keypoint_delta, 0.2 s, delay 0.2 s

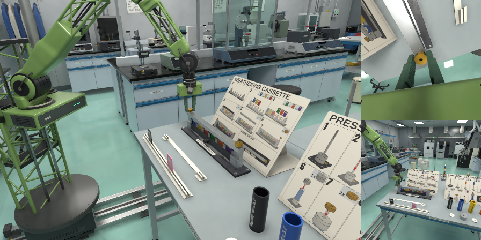R 32 412 1050, 0 100 0, -97 0 -26, 27. Base. Camera 519, -2 40 92, 100 4 0

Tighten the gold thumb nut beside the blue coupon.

R501500500473500480526500520 B500500500
